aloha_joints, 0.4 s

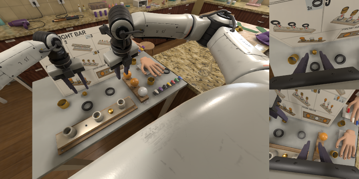R joints 92 44 -83 114 -103 94 62, 480 -183 990, 29 -6 -95, 11 -99 10, 37. L joints 86 4 -87 51 -95 90 48, 576 33 912, 0 0 -100, 0 -100 0, 49. Torso joints 367. Base. Head -32 52. Camera 134 -41 1330, 53 -33 -78, -53 -85 0
[1.504, 0.062, -1.511, 0.893, -1.655, 1.576, 0.831, 0.38, 1.603, 0.763, -1.457, 1.991, -1.794, 1.645, 1.076, 0.29, 0.367, 0.000, 0.000, 0.000, -0.561, 0.901]

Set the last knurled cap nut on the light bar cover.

[1.496, 0.068, -1.516, 0.905, -1.663, 1.560, 0.834, 0.38, 1.597, 0.811, -1.467, 1.977, -1.844, 1.608, 0.951, 0.29, 0.367, 0.000, 0.000, 0.000, -0.560, 0.901]
